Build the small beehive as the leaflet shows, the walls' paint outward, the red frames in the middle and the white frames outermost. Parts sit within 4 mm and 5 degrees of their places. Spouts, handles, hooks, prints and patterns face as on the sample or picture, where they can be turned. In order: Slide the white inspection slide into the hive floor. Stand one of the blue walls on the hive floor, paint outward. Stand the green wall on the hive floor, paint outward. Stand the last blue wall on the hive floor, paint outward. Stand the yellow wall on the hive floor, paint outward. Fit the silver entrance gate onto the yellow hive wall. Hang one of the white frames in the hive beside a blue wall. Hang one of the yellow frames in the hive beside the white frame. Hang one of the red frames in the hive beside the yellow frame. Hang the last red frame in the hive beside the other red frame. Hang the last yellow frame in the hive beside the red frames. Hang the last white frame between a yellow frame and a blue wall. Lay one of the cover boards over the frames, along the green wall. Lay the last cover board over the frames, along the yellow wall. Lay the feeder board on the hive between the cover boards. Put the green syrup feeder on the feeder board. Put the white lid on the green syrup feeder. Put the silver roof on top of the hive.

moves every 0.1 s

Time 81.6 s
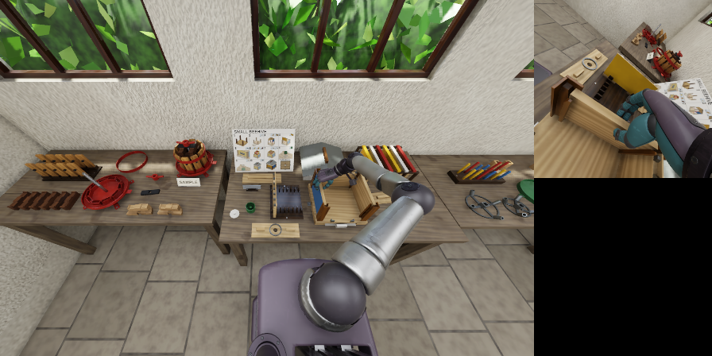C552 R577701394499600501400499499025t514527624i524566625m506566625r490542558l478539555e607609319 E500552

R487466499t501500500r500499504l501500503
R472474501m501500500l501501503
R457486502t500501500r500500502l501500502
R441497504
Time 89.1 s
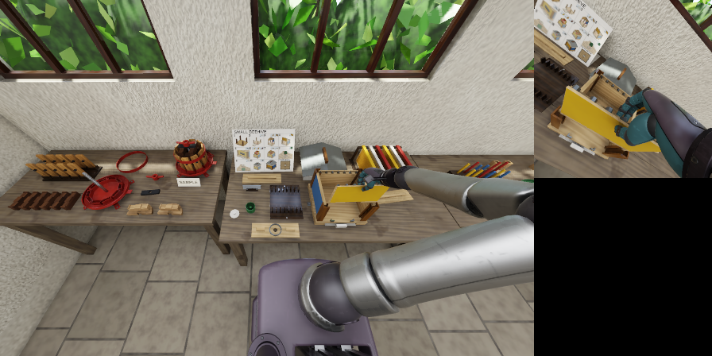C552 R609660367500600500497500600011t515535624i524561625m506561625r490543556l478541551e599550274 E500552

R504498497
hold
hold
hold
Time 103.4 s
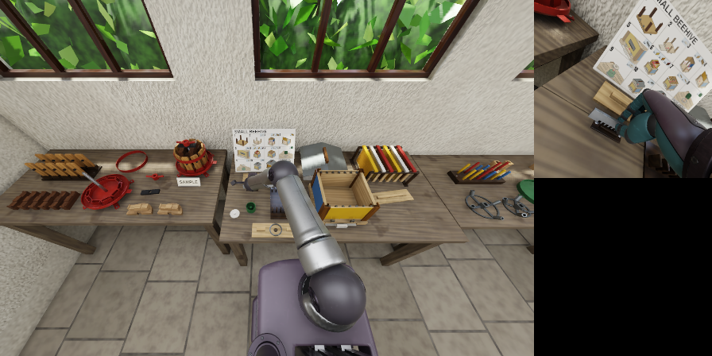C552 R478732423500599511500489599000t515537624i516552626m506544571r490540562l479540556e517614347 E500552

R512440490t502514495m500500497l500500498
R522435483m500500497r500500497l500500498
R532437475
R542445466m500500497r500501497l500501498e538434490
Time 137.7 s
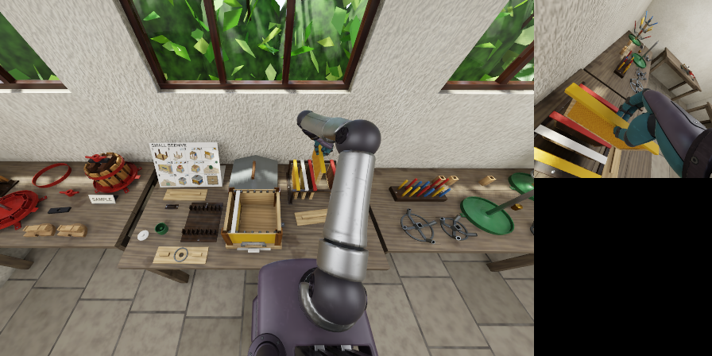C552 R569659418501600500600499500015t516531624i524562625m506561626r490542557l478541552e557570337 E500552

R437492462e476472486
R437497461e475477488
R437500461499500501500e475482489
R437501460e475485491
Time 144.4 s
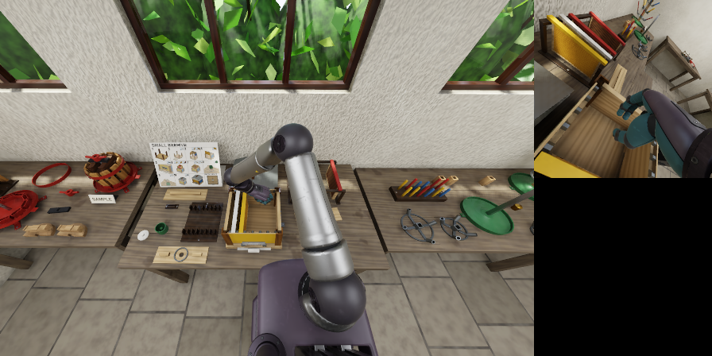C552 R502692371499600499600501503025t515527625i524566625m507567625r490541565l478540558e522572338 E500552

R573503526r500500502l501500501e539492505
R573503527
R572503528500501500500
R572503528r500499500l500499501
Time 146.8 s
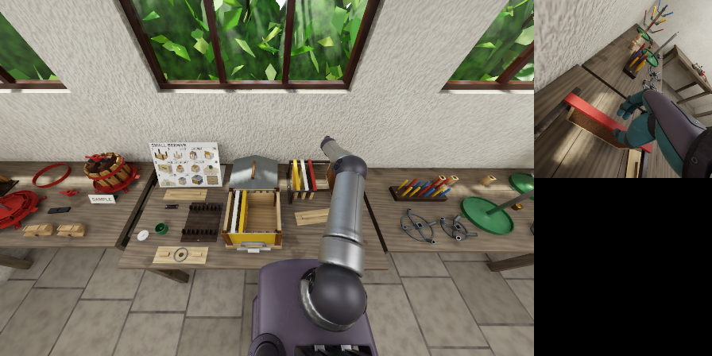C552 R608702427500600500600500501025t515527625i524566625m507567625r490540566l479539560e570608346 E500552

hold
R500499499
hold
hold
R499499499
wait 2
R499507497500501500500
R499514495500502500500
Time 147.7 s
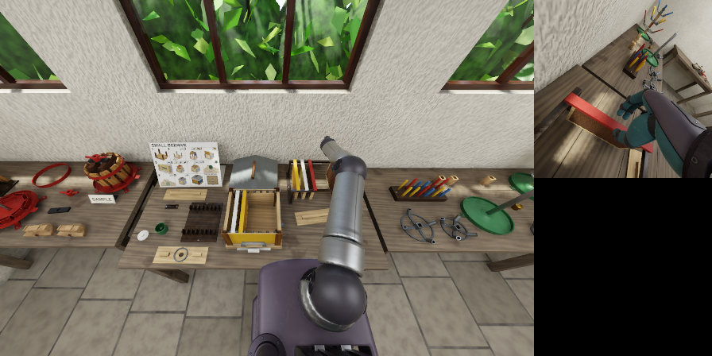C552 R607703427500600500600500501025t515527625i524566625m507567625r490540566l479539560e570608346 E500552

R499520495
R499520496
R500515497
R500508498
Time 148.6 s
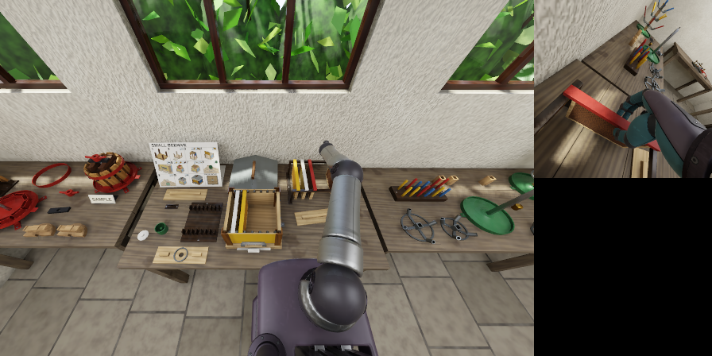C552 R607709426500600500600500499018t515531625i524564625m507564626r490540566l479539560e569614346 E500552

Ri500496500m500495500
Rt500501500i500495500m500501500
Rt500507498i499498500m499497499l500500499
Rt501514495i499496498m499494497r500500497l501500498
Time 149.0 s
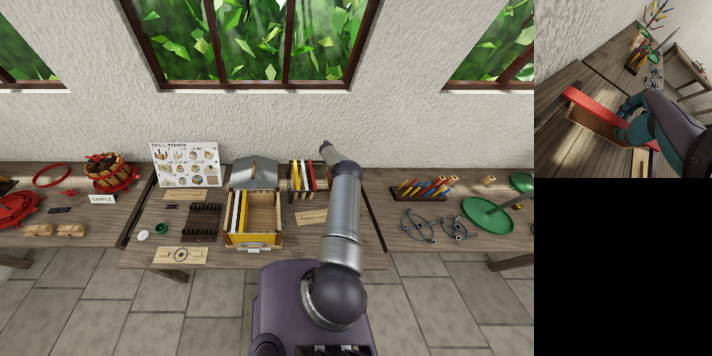C552 R607709426500600500600500499017t515531625i524563626m506563625r490540566l478539559e569614346 E500552

R500497499t502519493i498494497m499491496l501500497
R500492499t502517494i499492497r500500497
R500482499r500500497l501500497
R500470499r500500497
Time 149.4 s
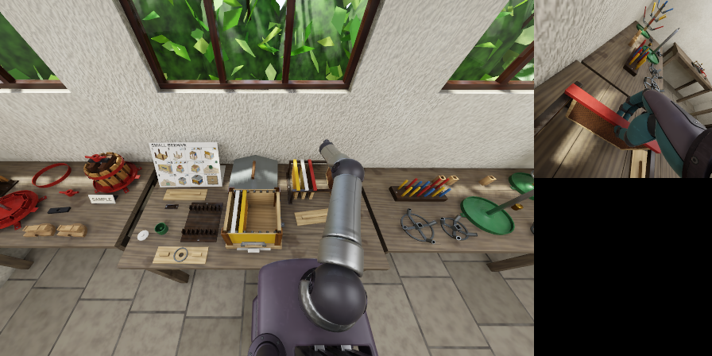C552 R607707426500600500600500499015t516533624i524563625m506563625r490540562l479539556e569612346 E500552

R500455498t501516495r500500497l501500498
R500441498r500500497l500500498
R500430498e501449492
R498426498r500501497l500501498
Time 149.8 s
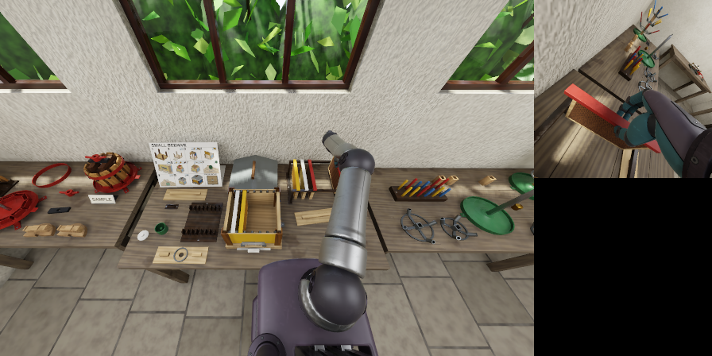C552 R607689426500600500600500499015t515533624i524563625m506563625r491539559l479539553e571600344 E500552

R495424497
R490426494500500500500
R481432489r499501499l500501499
R469440482
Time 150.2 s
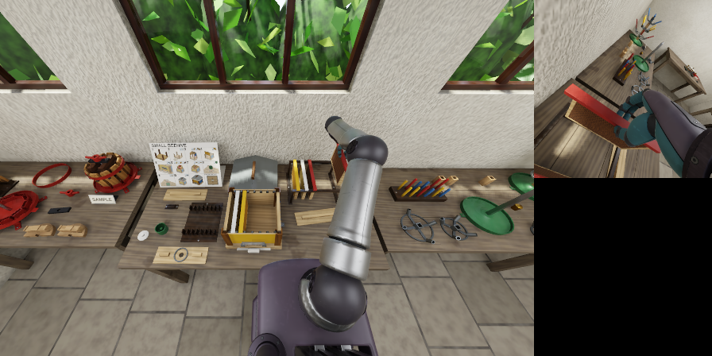C552 R604668424500600501600500500015t515533624i524563625m506563625r490541557l479540552e570584340 E500552

R456455476
R445468470t500516495r500502499l500501499
R438482467
R435492465e474466485
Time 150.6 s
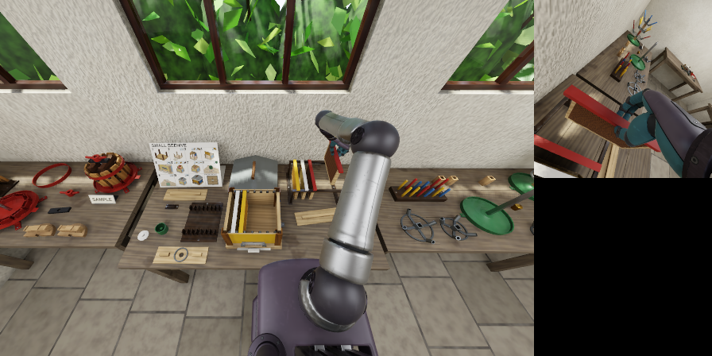C552 R587658416500600501600500500015t515533624i524563625m506563625r490542556l478542551e565568334 E500552

R434498464
R434500464
R433500464
R433501464
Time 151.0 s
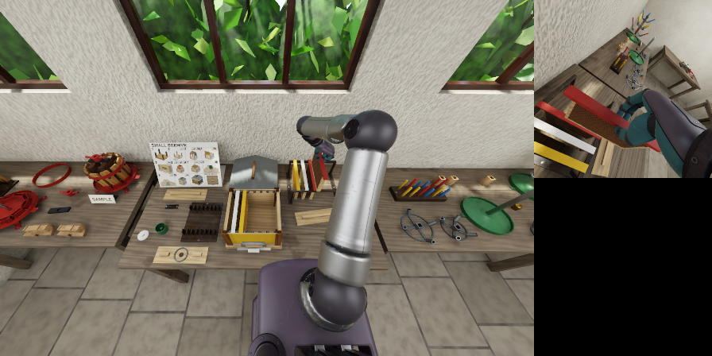C552 R564658404500600501600500500015t515533624i524563625m506563625r490543556l478542551e555558329 E500552

R433501464
R434501464
R434501464
R434501464
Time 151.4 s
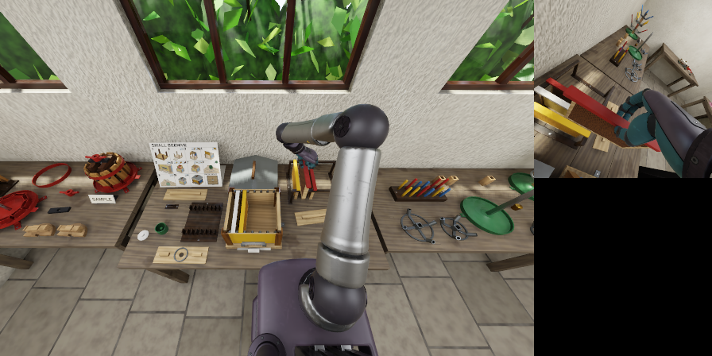C552 R546658394500600501600500500015t515533624i524563625m506563625r490543556l478542551e550554327 E500552

R434501465
R434501465
R434501464
R434501464
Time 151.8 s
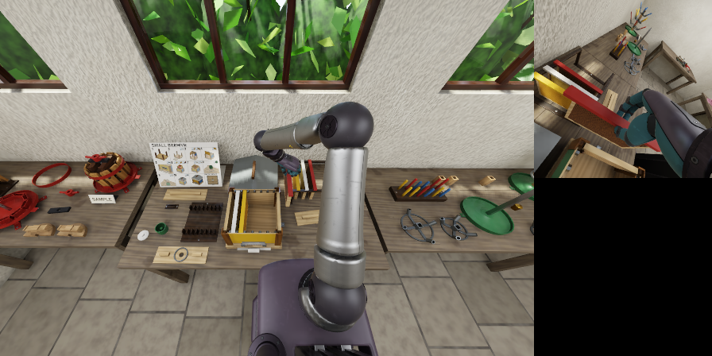C552 R525659384500600501600500500015t515533624i524563625m506563625r490543556l478542551e541553326 E500552

R434501464500499500500
R434501464e466503499
R434501464e464505500
R435501464e464507500
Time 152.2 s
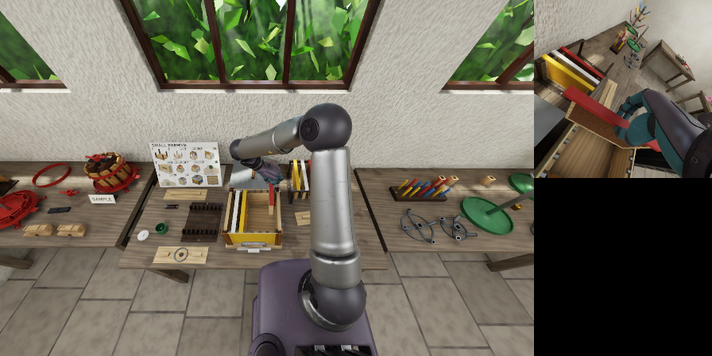C552 R504659373500600501600500500015t515533624i524563625m506563625r490543556l478542551e531553325 E500552

R435501465e464509501
R438502466
R447501471
R458501476
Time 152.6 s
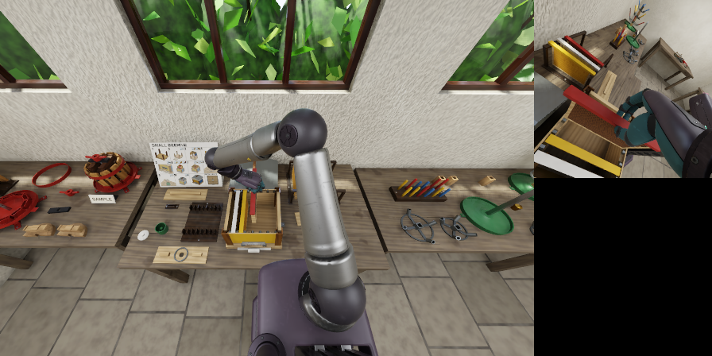C552 R486660363500600501600500500015t515533624i524563625m506563625r490543556l478542551e521556326 E500552

R474500484
hold
hold
hold
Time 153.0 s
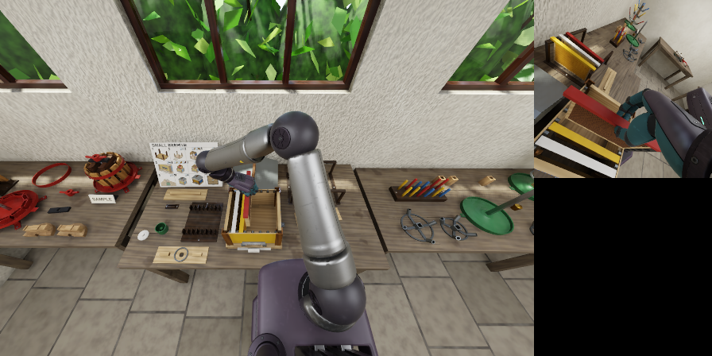C552 R481661360500600501600500500015t515533624i524563625m506563625r490543556l478542551e517557326 E500552

hold
hold
hold
hold
R502500499
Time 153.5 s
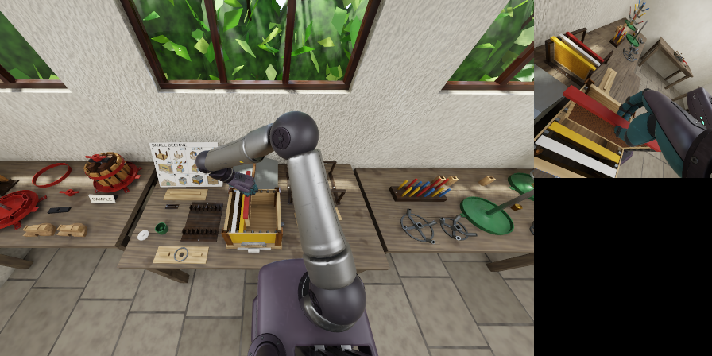C552 R481661360500600501600500500015t515533624i524563625m506563625r490543556l478542551e517557326 E500552

hold
hold
hold
hold
R501508499499501500500
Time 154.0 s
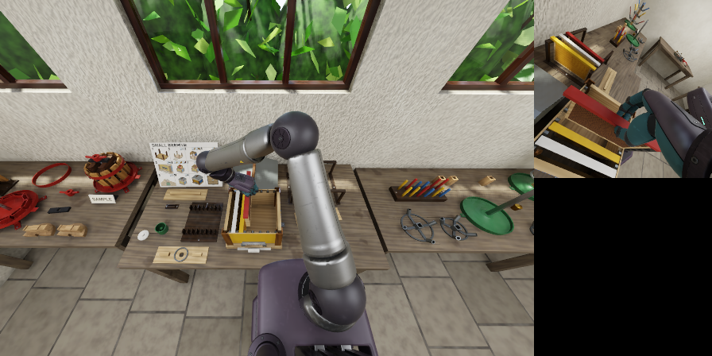C552 R481661360500600501600500500015t515533624i524563625m506563625r490543556l478542551e517557326 E500552

R501519500
R501534500
R501546500
R502555499
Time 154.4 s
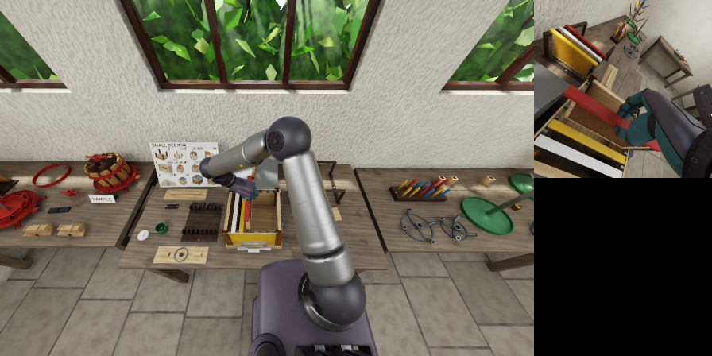C552 R481672361500600499600500500015t515533624i524563625m506563625r490543556l478542551e515562329 E500552

R502559499502500500500
R502559499
R501556500503500500500
R501547500503500501500
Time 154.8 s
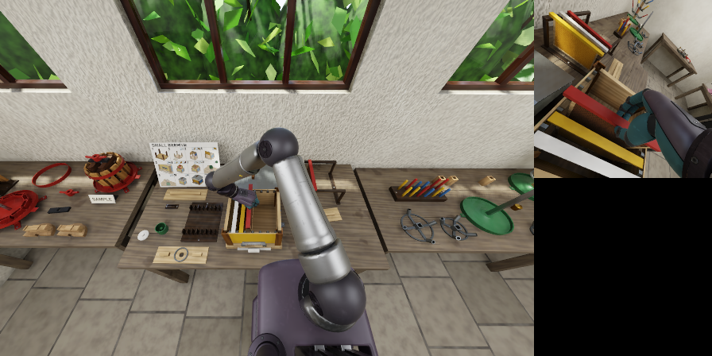C552 R481690361501600501600499499015t515533624i524563625m506563625r490543556l478542551e510574334 E500552

R501538499
R501525497
R501516495500500500500
R501508495498500500500
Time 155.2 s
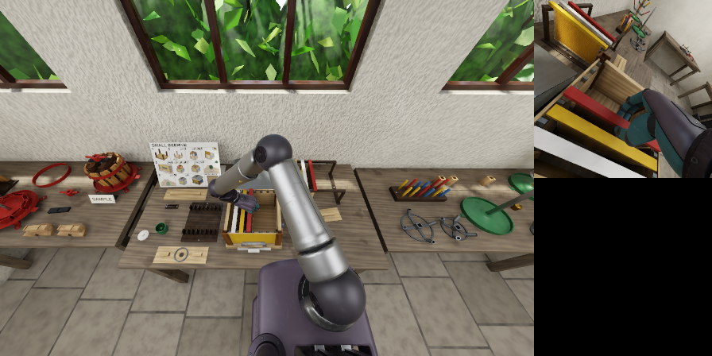C552 R481699360500600503600500499015t515533624i524563625m506563625r490543556l478542551e508580337 E500552

R501505497497500500500e497506501
R501505499
R501506501t502516495i498491497m500492497
R501505501499500500500
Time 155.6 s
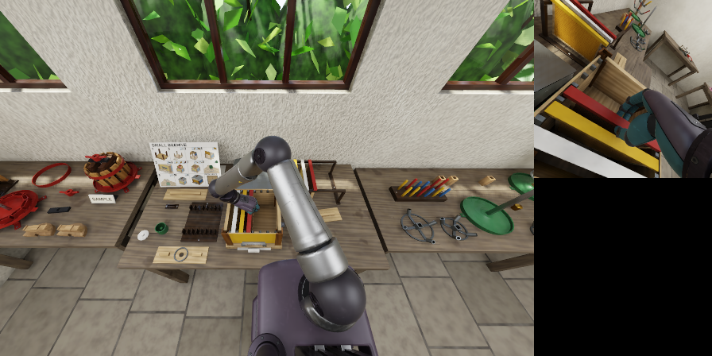C552 R481701360500600500600500499015t515533624i523563625m506563625r490543556l478542551e507582337 E500552

hold
hold
hold
hold
Rt501508498i500496499m500496499
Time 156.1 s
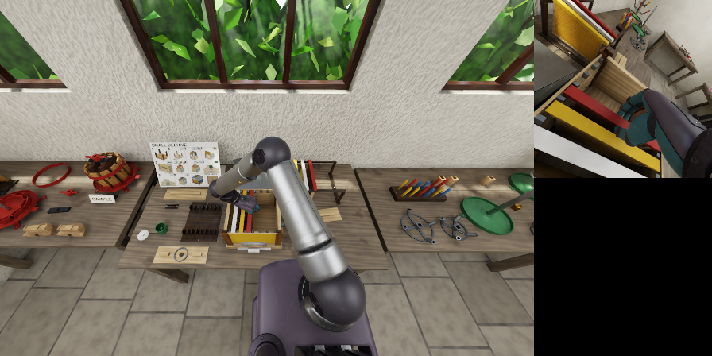C552 R481701361500600499600500499015t515533624i523563625m506563625r490543556l478542551e507583337 E500552

Rt499500500i500499500m500499500
Rt500498500i500502500m500502500
R502496499t500497500i500503500m500503500
R503488499
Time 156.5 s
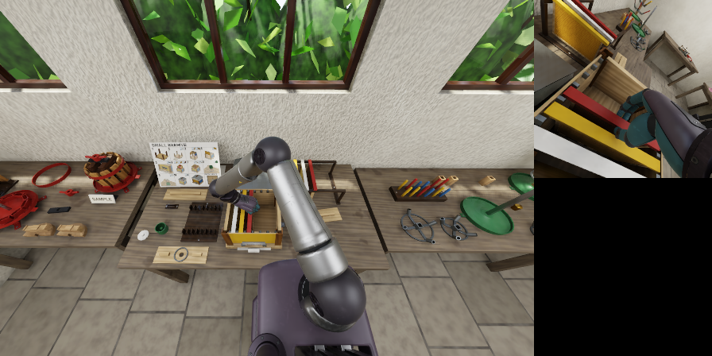C552 R481700361500600499600500499021t515530624i523566625m506566625r490543556l478542551e507582337 E500552

R504478500
R509465504t500498500i500499500r500499502l500499502
R515455509i500499500r500499504l500499503
R526455518i501500500r500497505l501497504
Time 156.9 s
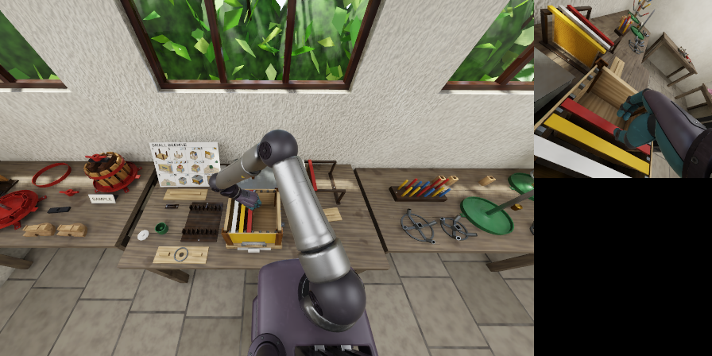C552 R484691362500600500600500499023t514528624i523565625m506566626r490541559l478541553e510576336 E500552

R537463525r500499506l501499505
R548478533i500501500
R556492538r500501503l500500503
R560504542r500500502
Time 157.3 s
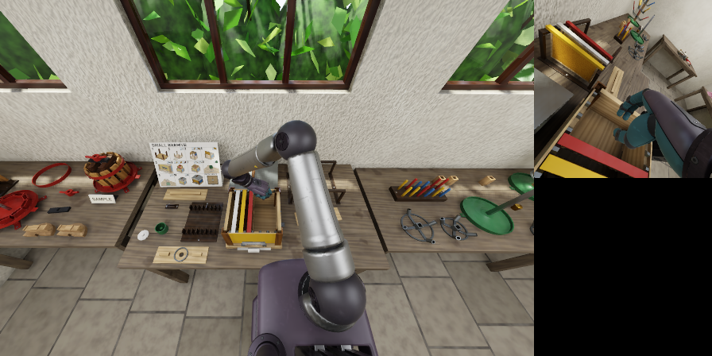C552 R498684373500600499600500499023t514528624i523566625m506566626r490541564l479539558e520570336 E500552

R562510543r500500502l500500502
R563513543e527509511
R563514543
R563514543
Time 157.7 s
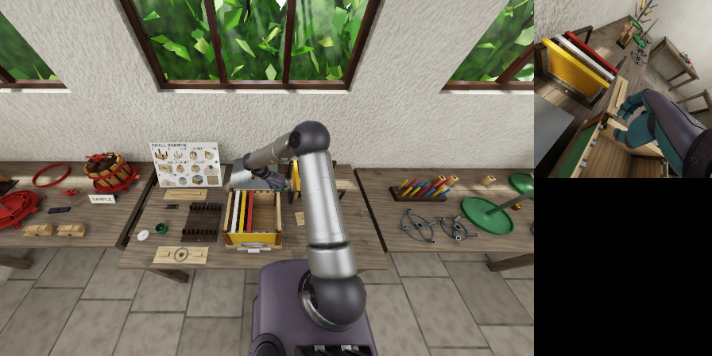C552 R516688386500600499600500499023t514528624i523566625m506566626r490541566l479539559e529572339 E500552

R562514543
R562514543
R562514543501499500500
R562515543
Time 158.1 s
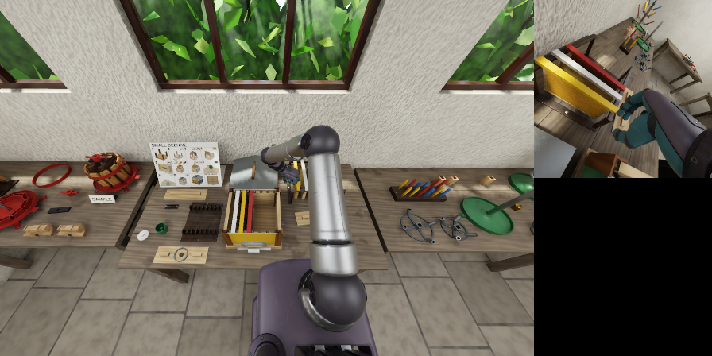C552 R535693400500600499600500500023t514528624i523566625m506566626r490541566l479539559e538578343 E500552

R562514543
R562514543
R562514543
R561515542
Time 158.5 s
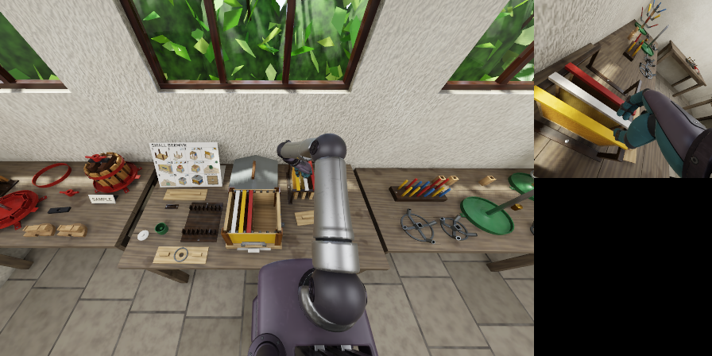C552 R554697414500600499600500500023t514528624i523566625m506566626r490541566l479539559e547587346 E500552

R559514541
R551512535
R541509527
R526505516
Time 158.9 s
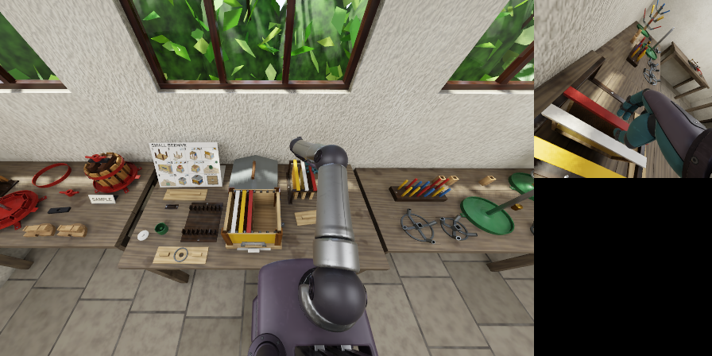C552 R569702425500600499600500500023t514528624i523566625m506566626r490541566l479540559e553600349 E500552

hold
R505500502
hold
hold
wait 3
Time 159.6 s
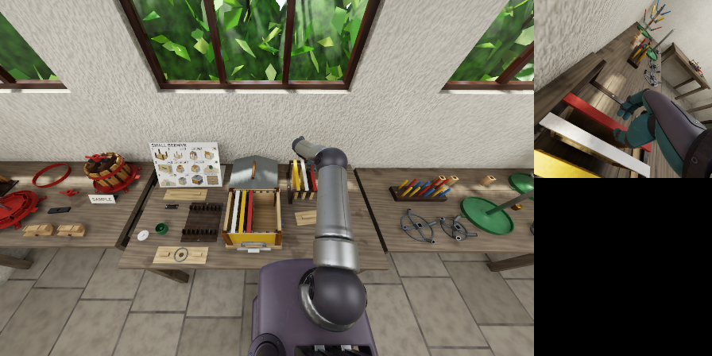C552 R572702426500600500600500500023t514528624i523566625m506566626r490541566l479540559e554603349 E500552

R499499499
hold
hold
R500507498
R501514497
